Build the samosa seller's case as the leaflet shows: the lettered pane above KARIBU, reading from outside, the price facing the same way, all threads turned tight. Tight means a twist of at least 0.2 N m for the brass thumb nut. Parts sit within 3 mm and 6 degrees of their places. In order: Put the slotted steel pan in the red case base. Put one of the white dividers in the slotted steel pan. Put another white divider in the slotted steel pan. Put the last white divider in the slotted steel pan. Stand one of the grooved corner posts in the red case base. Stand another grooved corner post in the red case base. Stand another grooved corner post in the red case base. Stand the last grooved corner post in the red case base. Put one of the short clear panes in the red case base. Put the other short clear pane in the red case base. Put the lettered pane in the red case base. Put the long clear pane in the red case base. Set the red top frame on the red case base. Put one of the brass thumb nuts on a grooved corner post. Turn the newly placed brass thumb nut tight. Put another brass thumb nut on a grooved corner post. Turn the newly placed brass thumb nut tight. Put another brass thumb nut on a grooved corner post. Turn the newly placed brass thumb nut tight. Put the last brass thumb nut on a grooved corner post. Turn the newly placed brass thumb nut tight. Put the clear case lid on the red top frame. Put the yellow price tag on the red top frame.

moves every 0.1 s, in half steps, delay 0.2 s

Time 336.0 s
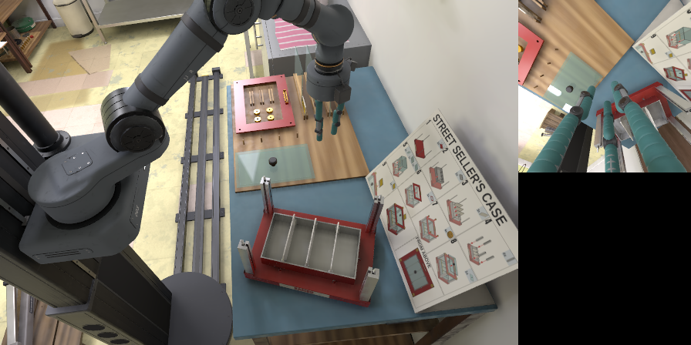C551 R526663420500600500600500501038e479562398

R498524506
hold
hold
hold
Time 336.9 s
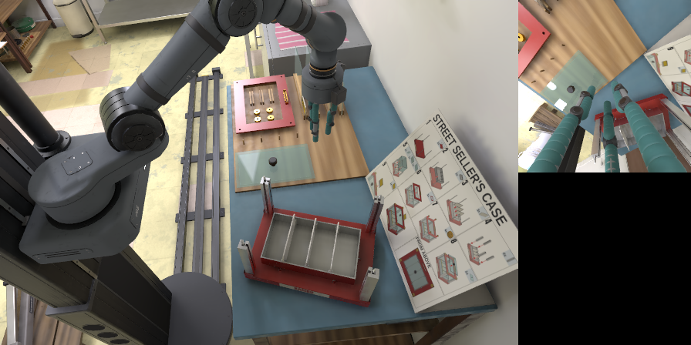C551 R525669423500600500600500508038e480565400

hold
hold
B500505500
B500513500
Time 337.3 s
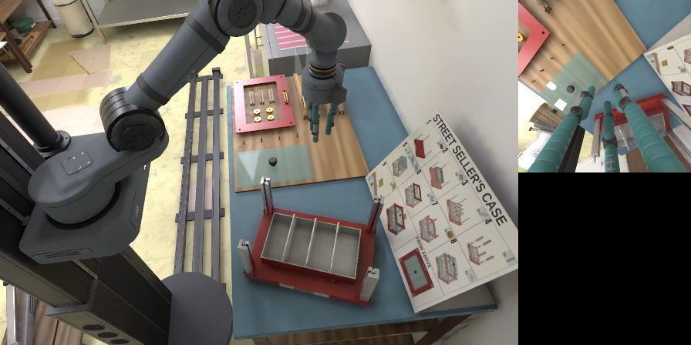C551 R525669423500600500600500508038e480565399

R500502503 B500523500
B500532499
B500541499
B500549499
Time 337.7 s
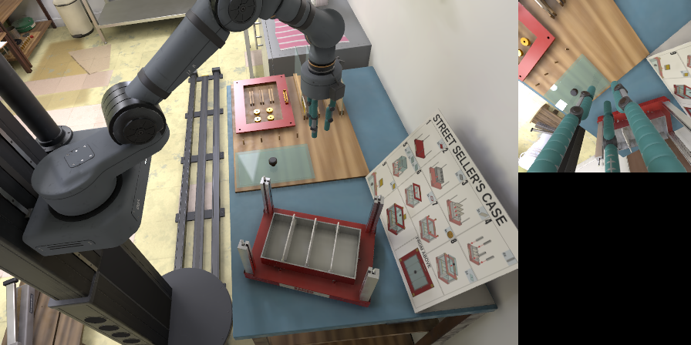C551 R524669429500600501600500508038e480565404

B500555500
B500560500
B501565499
B501568499
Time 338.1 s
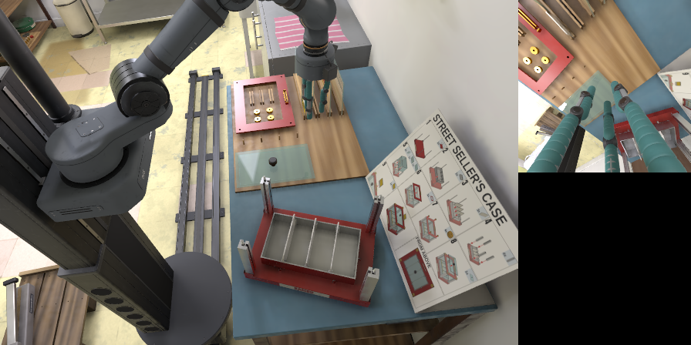C551 R522669450500600500600500508038e478565424

B500569499
B500570499
B500569499
B500566499
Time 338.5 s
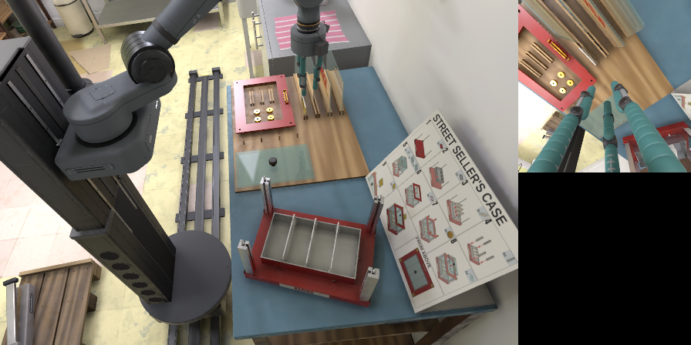C551 R520669479500600500600500508038e476565453

B500563499
B500558499
B500552499
B500545500
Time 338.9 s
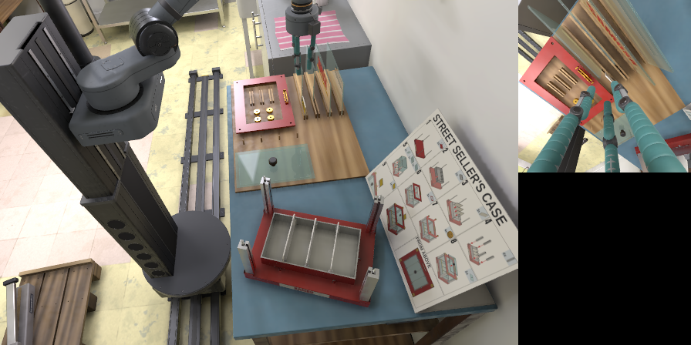C551 R518669510500600500600500507038e473565487

B500537500
B500529500
B499519499
B499510500
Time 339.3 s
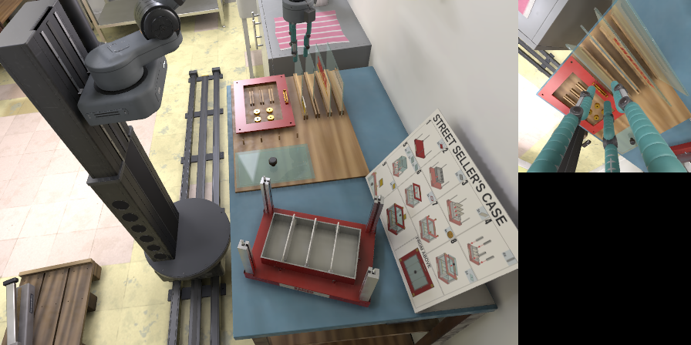C551 R517669526500600500600500507038e472565501

hold
hold
R501500498
hold
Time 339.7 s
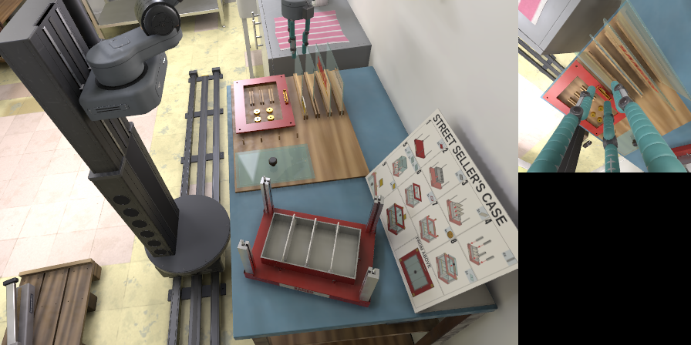C551 R516669529500600500600500507038e472565507

hold
hold
hold
R500498500
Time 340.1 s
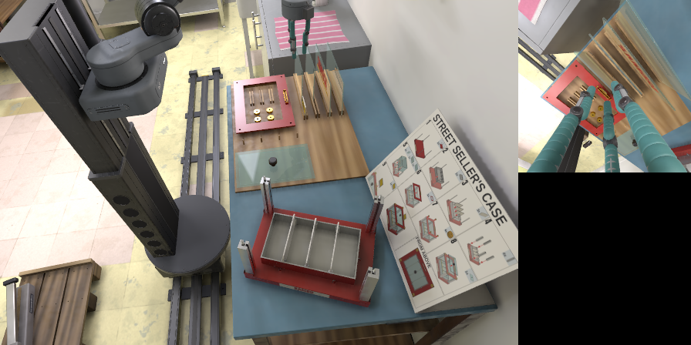C551 R516669529500600500600500507038e472565506

R498492509
R496486517500498500500
R496496517
R498510512
R500512506
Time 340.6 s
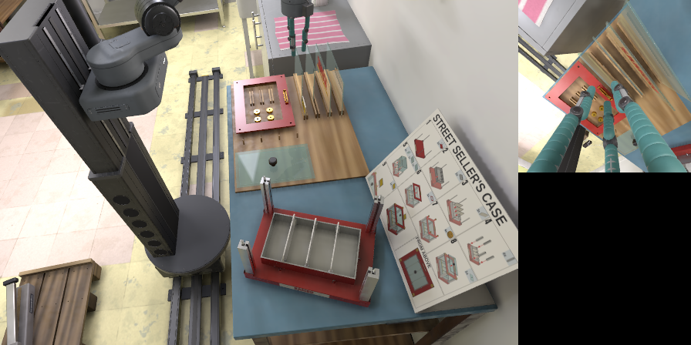C551 R516667531500600500600500508038e471564507

hold
R500500500
hold
hold
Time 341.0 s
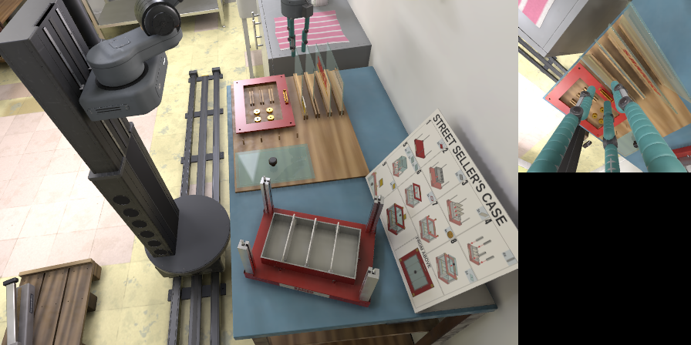C551 R516669532500600500600500508038e471566508

hold
R498520499
R498540496
R498546496
R501542498
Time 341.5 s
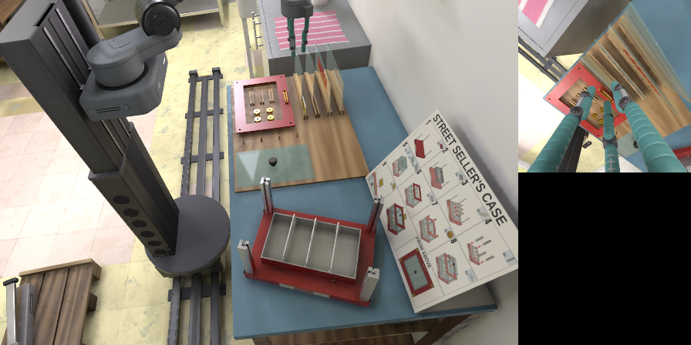C551 R515672532499600500600501508038e472568509

R503536500
R504530501
R503518500
hold
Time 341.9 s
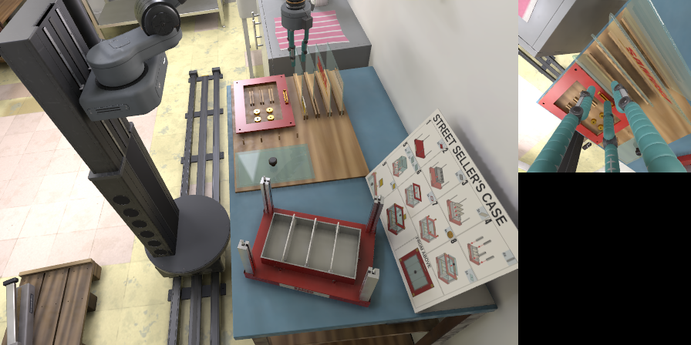C551 R515680532499600500600501508038e474571510

hold
R500500500498500499462
R500500500
hold
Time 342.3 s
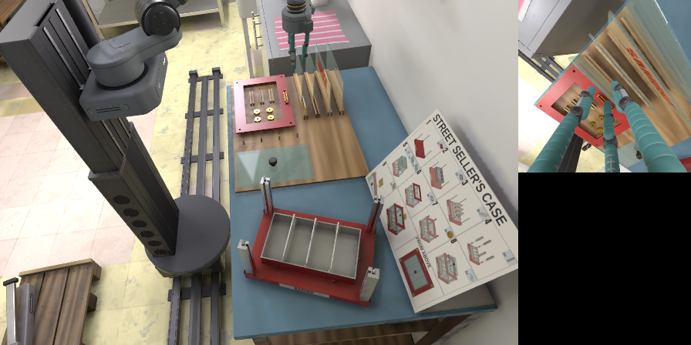C551 R516682532500600500600500508038e474573510

hold
hold
hold
hold
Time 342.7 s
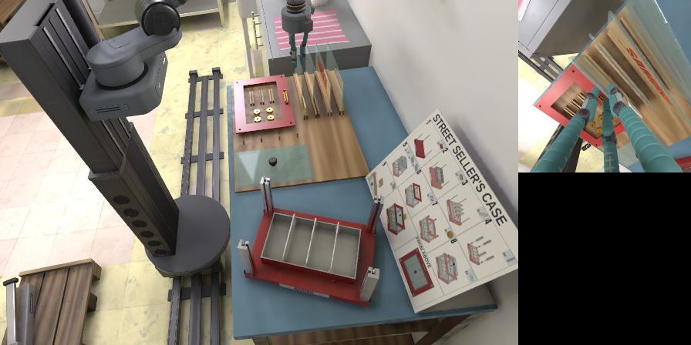C551 R516682532500600500600500508017e474573510

hold
R500500500502500501500
hold
R502500501
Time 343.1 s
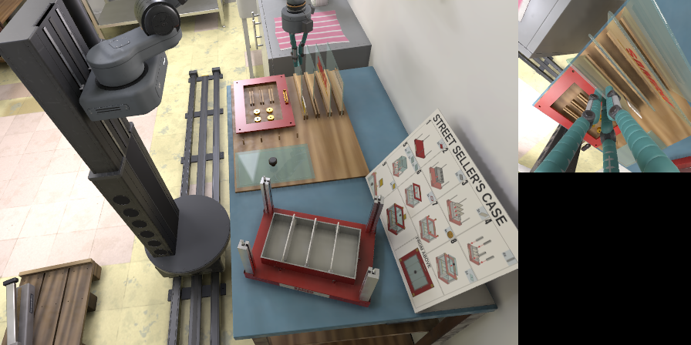C551 R516682532500600500600500508009e474573510

hold
hold
hold
R500476500
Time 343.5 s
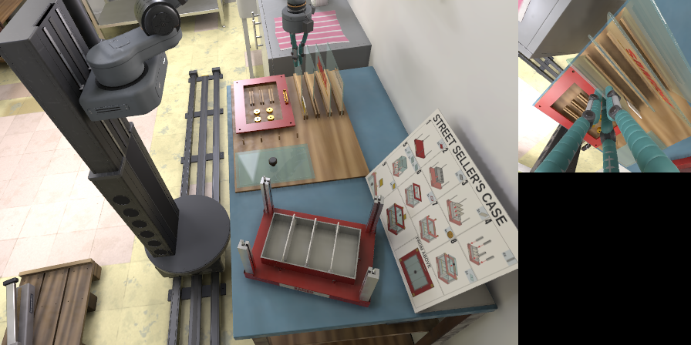C551 R516682532500600500600500508009e475573510

R500450500
R500432497
R497426495
R490426481
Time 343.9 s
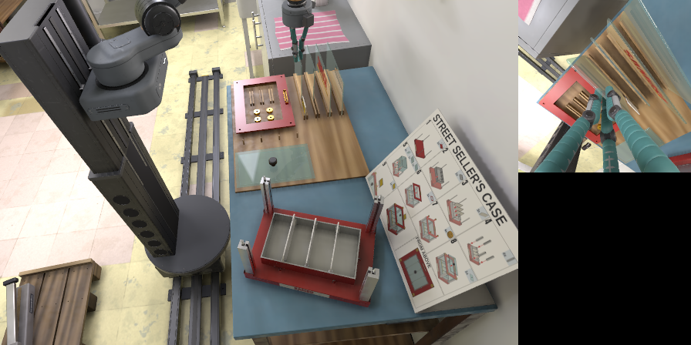C551 R516673532500600500600500508009e472568508

R480432465500502500500
R466452440500504500500
R455472420499504502500
R448482407499506502500
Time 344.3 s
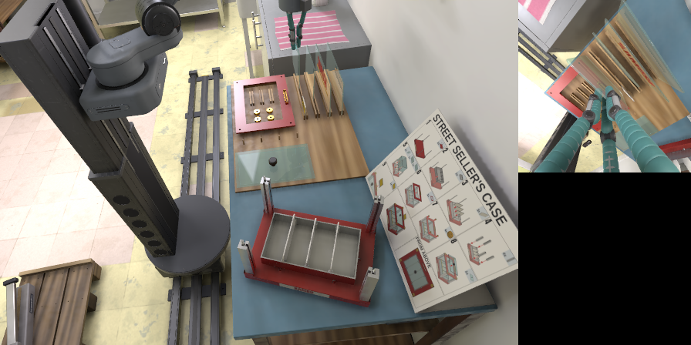C551 R512660524501600501600499507009e466556502

R446484400499506502500
R443484394499506502500
R441482393499506502500
R444482393497506503500
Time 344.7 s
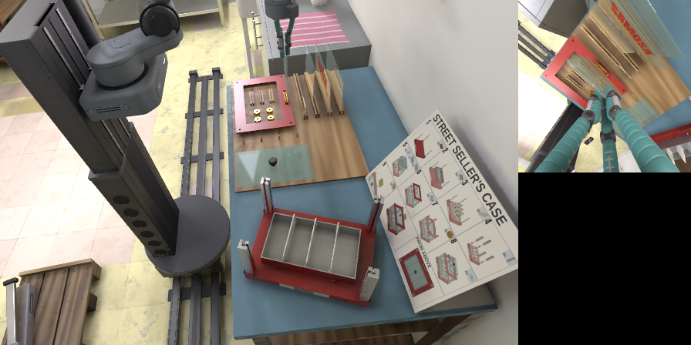C551 R502657506501600501600499503009e459547493

R445484394497506503500
R449484392499508502500
R454482390499508502500
R459482387499506502500
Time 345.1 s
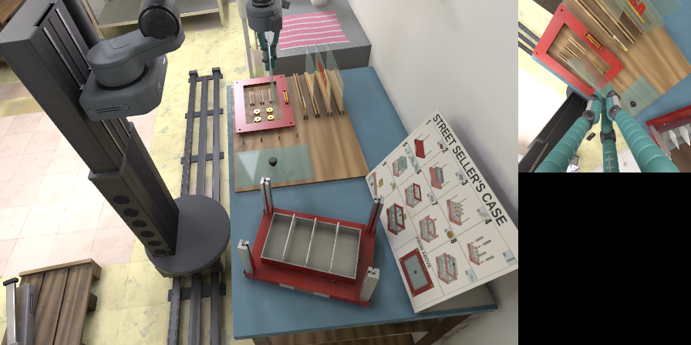C551 R490653483501600501600499499009e449538480

R463482385499506502500
R467482386499506502500
R470482383499508502500
R474482382499508502500
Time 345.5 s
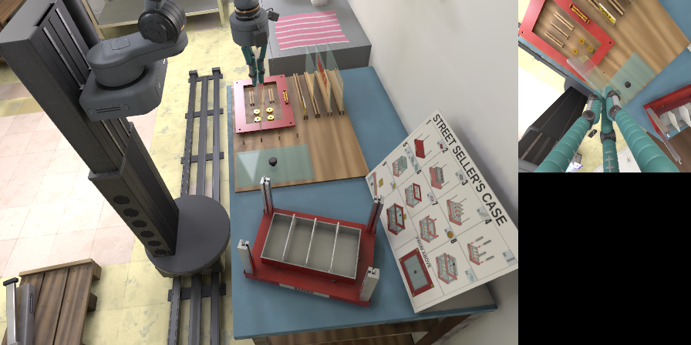C551 R481649459501600501600499493009e440534467

R478480380499506502500
R484480379499506502500
R488480380499508502500
R491482383499508502500
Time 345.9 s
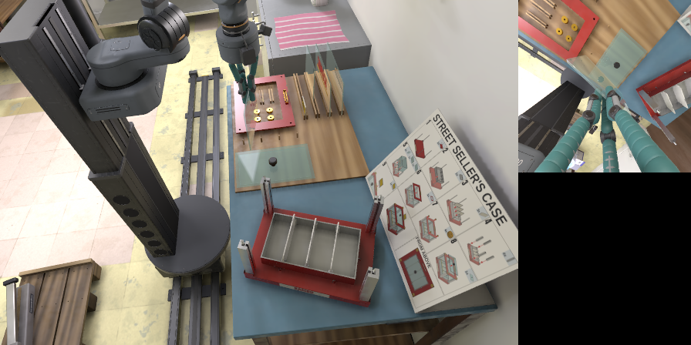C551 R475645434501600501599499489009e436532456

R495482381497508500500
R500480382498508499500
R504480380498508499500
R507480380498506499500
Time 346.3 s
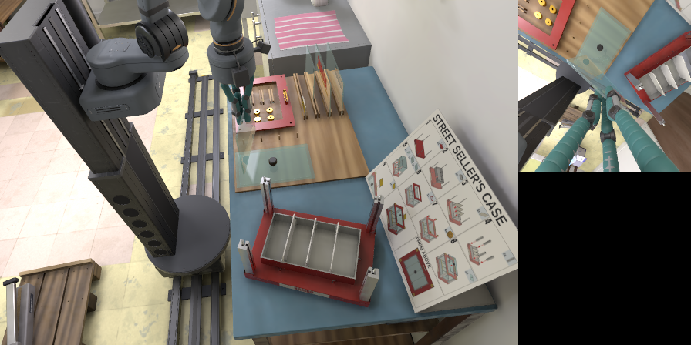C551 R474641409500600500598500483009e437533442

R511482381498506499500
R512482383498508499500
R514482387498508499500
R514484399498506499500
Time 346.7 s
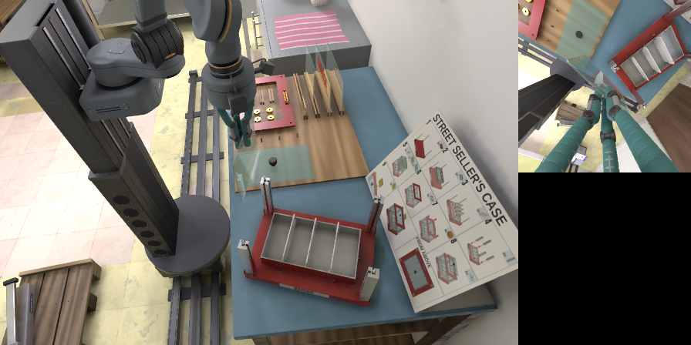C551 R475637383500600501597500478009e441536425

R512490421498504499500
R508504450
R505518473498502499500
R503516490
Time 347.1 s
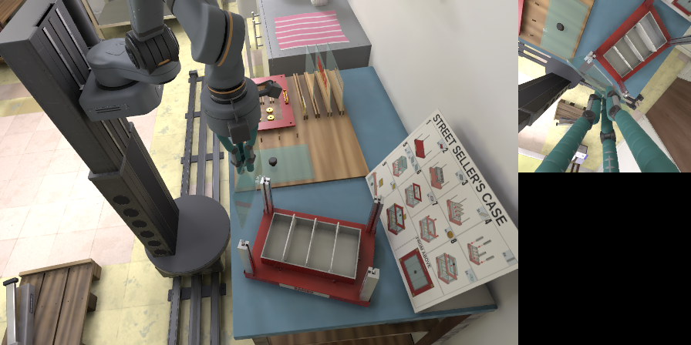C551 R477635363500600501596500473009e444541409

hold
R500500500
R500498500
hold
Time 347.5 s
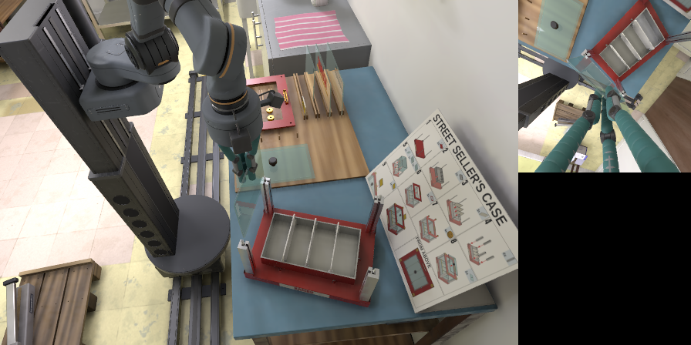C551 R478637361501600500596500473009e445543405

hold
hold
R500504503493500502500
R502508507487500503500
R501510508
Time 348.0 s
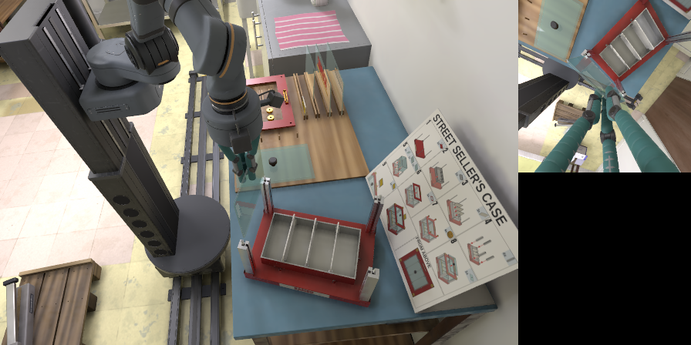C551 R478637361500600500596500473009e445543405

R499512504
R498512499
R500510497
R502508501
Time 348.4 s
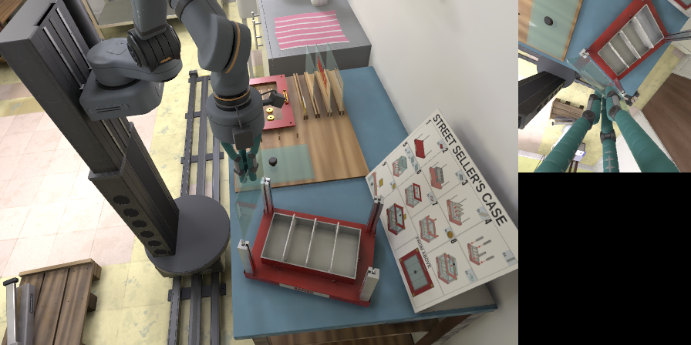C551 R478640362499600495596499473009e446543409

R500506503503500500500
R500506497506500500500
R498508493507500498500
R500506494
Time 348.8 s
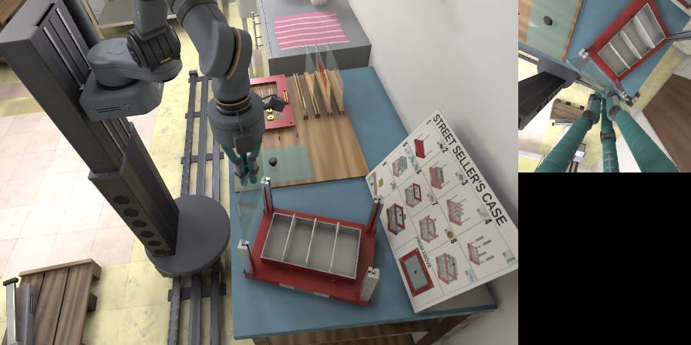C551 R478642362499600496596499473009e447543408

R498502499501500498500
hold
hold
hold
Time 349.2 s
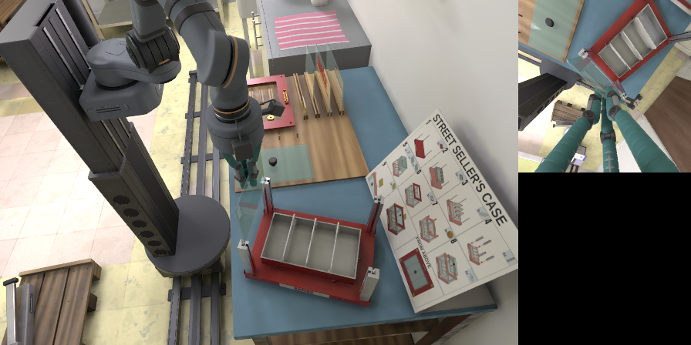C551 R478643361501600499596499473009e446544405

R500526500
R500554500
R500572500
R500578500
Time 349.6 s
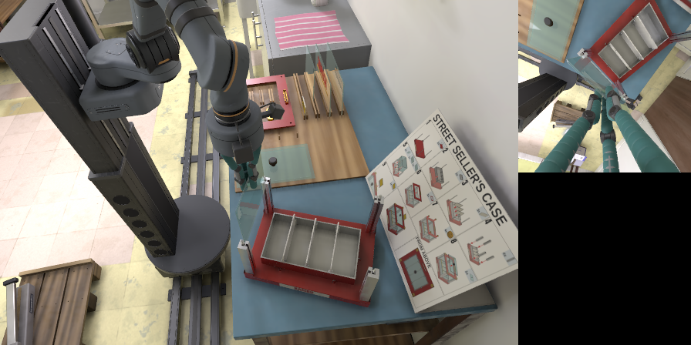C551 R478646361501600499596499473009e447545405

R500580500
R500578500
R500570500
R499562502
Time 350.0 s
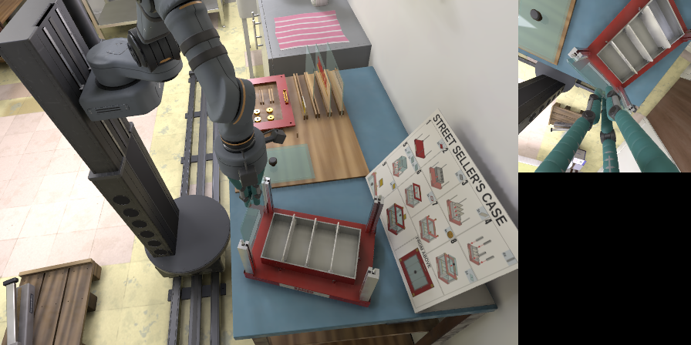C551 R478666361500600499596499473009e452553398

R499548502498502499500
R500532500
R500516500
hold
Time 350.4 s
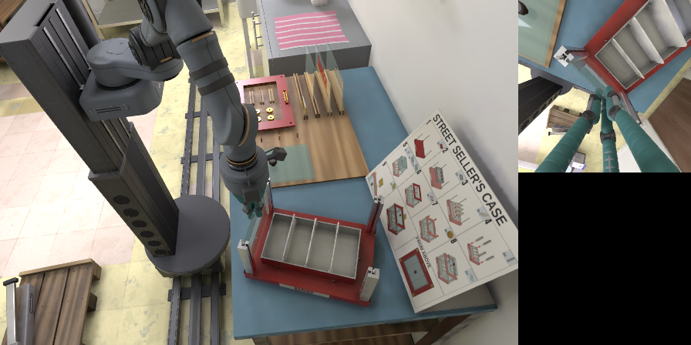C551 R478676361501600499596499472009e455558395

hold
hold
R500500500500500500519
hold
hold
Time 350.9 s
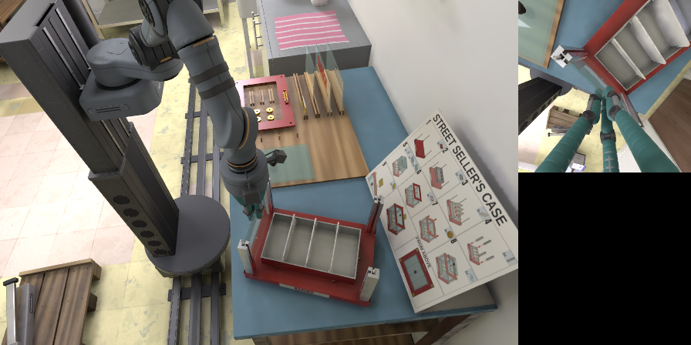C551 R478677361501600499596499472009e455559394

hold
hold
hold
hold
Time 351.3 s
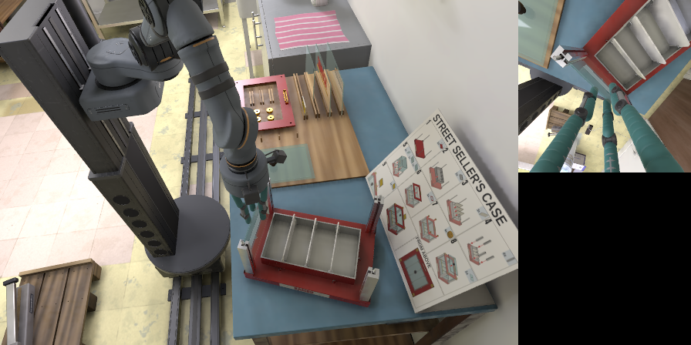C551 R478677361501600499596499472028e455559394

hold
R500474500
R500444500
R500420500
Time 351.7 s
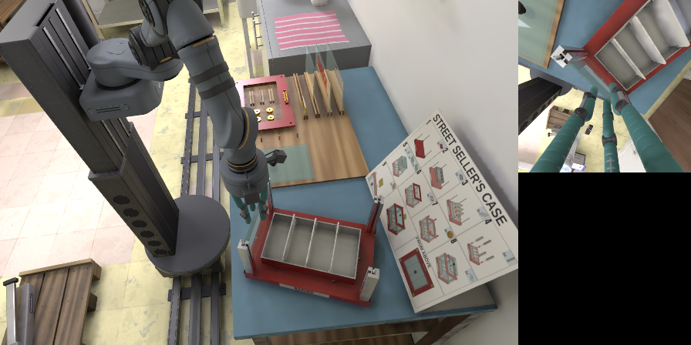C551 R478677361501600499596499472028e455559394

R500414503
R504426514500498500500
R508446528502498501510
R516474553502496501500
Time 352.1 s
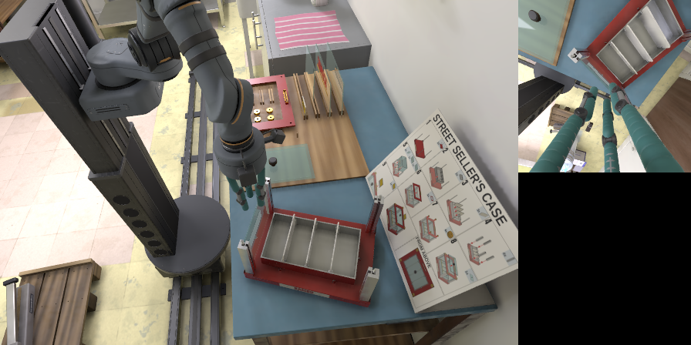C551 R478660361502600498596498472028e451551400

R521494575
R527504598500494503500
R531506609499492502500
R531508615500492500500
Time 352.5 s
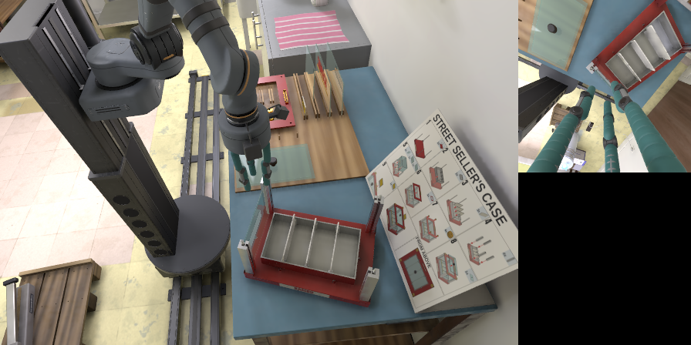C551 R482655374501600499597498475038e451546409

R533508616502494501500
R533508616502494501500
R531508615502492501500
R531508615502492501500
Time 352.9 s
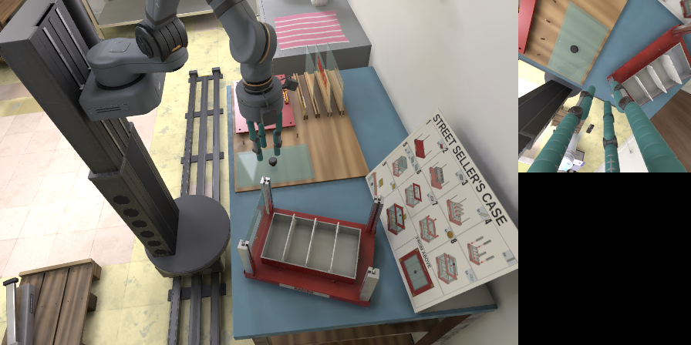C551 R490657402501600498598499481038e456542429

R531508615500494500500
R531508615501494498500
R534506615501492498500
R531508615502492501500
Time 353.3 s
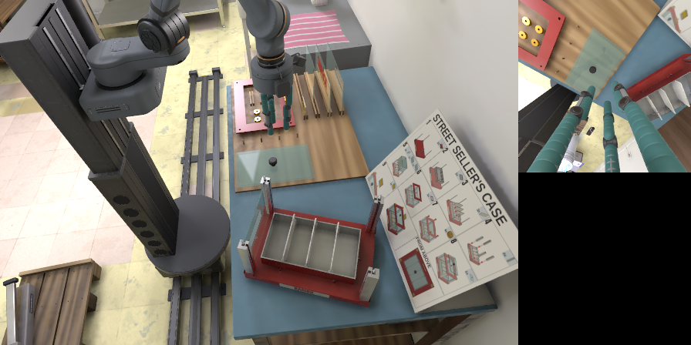C551 R496659424500600498599499485038e459542441

R531508615502492501500
R534508615501494498500
R534508615501494498500
R531508615500492500500
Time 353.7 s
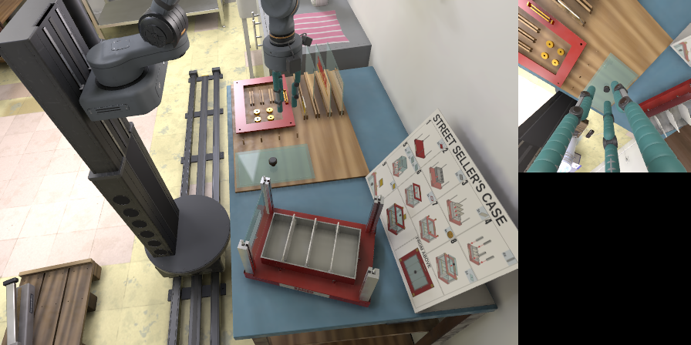C551 R503660449500600499600500491038e463543456

R531508615500492500500
R533508616501494498500
R533508616503494500500
R534508615503492500500
